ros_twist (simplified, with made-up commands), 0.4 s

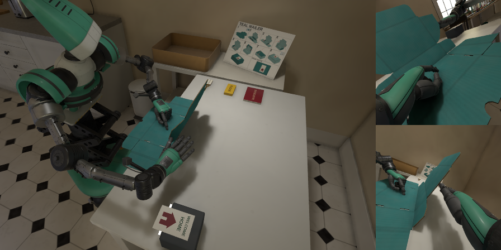R 654 -247 818, -7 59 -80, 43 75 51, 27, tips 54 105 73, 26 141 100, 4 154 101, -17 145 98, -40 123 85. L 515 5 734, 17 -36 -92, -79 51 -34, 0, tips 33 -78 95, 29 -112 121, 5 -40 64, -10 -38 59, -22 -37 54. Base. Camera 845 -712 1476, -18 70 -69, 97 26 1

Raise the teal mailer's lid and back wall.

right_twist: {linear: {x: -0.091, y: -0.002, z: 0.043}, angular: {x: -0.11, y: 0.08, z: 0.53}}
right_gripper: {position: 0.029}
right_thumb: {thumb_x: 0.002, thumb_y: -0.003, thumb_z: 0.000}
right_index: {index_x: 0.000, index_y: 0.000, index_z: 0.000}
right_middle: {middle_x: 0.000, middle_y: 0.000, middle_z: 0.000}
right_ring: {ring_x: 0.000, ring_y: 0.000, ring_z: 0.000}
right_little: {little_x: 0.000, little_y: 0.000, little_z: 0.000}
left_twist: {linear: {x: 0.000, y: 0.001, z: -0.001}, angular: {x: 0.00, y: 0.00, z: 0.00}}
left_gripper: {position: 0.000}
left_thumb: {thumb_x: 0.000, thumb_y: 0.000, thumb_z: 0.000}
left_index: {index_x: 0.000, index_y: 0.003, index_z: 0.000}
left_middle: {middle_x: 0.000, middle_y: 0.000, middle_z: 0.000}
left_ring: {ring_x: 0.000, ring_y: 0.000, ring_z: 0.000}
left_little: {little_x: 0.000, little_y: 0.000, little_z: 0.000}
cmd_vel: {linear: {x: 0.000, y: 0.000}, angular: {z: 0.000}}
